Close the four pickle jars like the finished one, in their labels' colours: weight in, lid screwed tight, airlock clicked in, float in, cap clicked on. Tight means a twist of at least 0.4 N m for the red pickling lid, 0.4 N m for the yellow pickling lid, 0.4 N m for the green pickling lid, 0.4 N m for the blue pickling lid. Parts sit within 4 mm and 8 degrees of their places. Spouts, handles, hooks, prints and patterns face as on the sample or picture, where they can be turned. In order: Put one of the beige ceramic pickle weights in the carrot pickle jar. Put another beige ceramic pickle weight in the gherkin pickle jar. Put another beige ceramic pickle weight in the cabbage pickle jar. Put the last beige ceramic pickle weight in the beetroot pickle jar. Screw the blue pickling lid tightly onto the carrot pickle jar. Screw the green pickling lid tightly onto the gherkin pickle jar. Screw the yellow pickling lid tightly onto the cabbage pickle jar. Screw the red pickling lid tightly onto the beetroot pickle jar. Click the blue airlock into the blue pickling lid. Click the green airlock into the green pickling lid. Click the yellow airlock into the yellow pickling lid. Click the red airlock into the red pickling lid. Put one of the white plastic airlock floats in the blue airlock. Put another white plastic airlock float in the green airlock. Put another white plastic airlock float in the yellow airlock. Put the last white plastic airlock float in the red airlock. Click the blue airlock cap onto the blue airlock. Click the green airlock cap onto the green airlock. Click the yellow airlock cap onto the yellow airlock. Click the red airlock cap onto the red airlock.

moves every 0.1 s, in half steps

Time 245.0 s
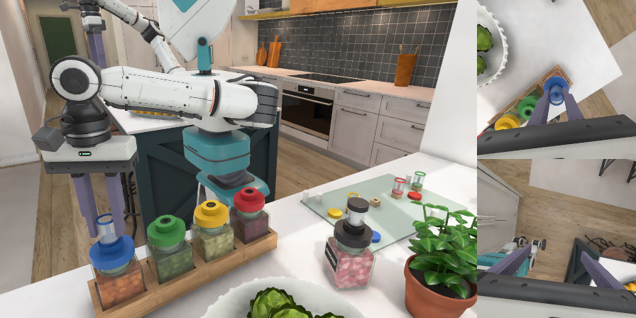C522 R367526552500600500443500582128e409494602 L446580359499600499400499493032e513530390

L501540498
L501546498
L501546498
hold
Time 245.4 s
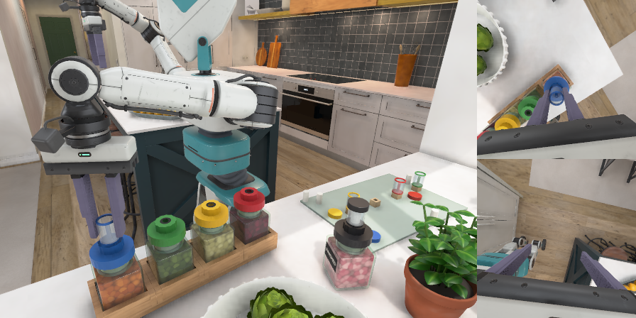C522 R367526552500600500443500582128e409494602 L446581359500600499400500493032e512530390

hold
L499524498
L499506498502500499514
L500502500
L500502500
